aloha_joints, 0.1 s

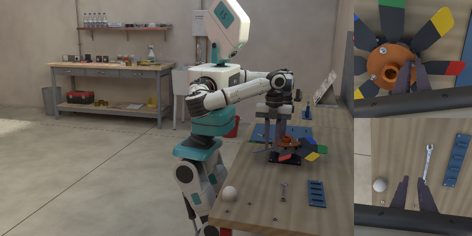R joints 90 74 -73 105 -85 107 -65, 409 -400 187, 0 0 -100, 99 11 0, 22. L joints 89 22 -88 107 -90 92 -79, 391 43 98, 0 0 -100, -29 96 0, 12. Torso joints 354. Base. Camera 615 -1723 651, -40 88 -26, 91 42 -1
[1.555, 0.389, -1.540, 1.865, -1.572, 1.598, -1.375, 0.09, 1.572, 1.287, -1.272, 1.824, -1.489, 1.864, -1.127, 0.18, 0.354, 0.000, 0.000, 0.000]

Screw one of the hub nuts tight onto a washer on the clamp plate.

[1.553, 0.389, -1.538, 1.859, -1.578, 1.602, -1.880, 0.00, 1.572, 1.285, -1.273, 1.822, -1.490, 1.864, -1.127, 0.18, 0.354, 0.000, 0.000, 0.000]
